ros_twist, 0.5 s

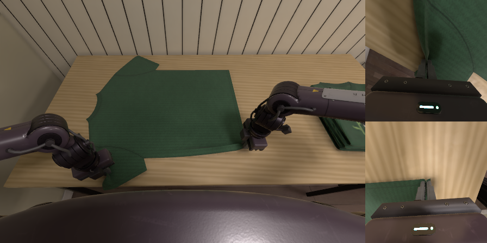R 376 -259 14, 1 0 -100, -100 -1 -1, 4. L 267 288 14, 0 0 -100, 50 -86 0, 4. Base. Head 0 58. Camera 121 0 605, 53 0 -85, 0 -100 0

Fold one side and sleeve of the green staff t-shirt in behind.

right_twist: {linear: {x: 0.005, y: 0.000, z: -0.002}, angular: {x: 0.00, y: 0.00, z: 0.00}}
right_gripper: {position: 0.003}
left_twist: {linear: {x: 0.001, y: -0.005, z: 0.000}, angular: {x: 0.00, y: 0.00, z: 0.00}}
left_gripper: {position: 0.003}
cmd_vel: {linear: {x: 0.000, y: 0.000}, angular: {z: 0.000}}
head: {pan: 0.00, tilt: 0.00}
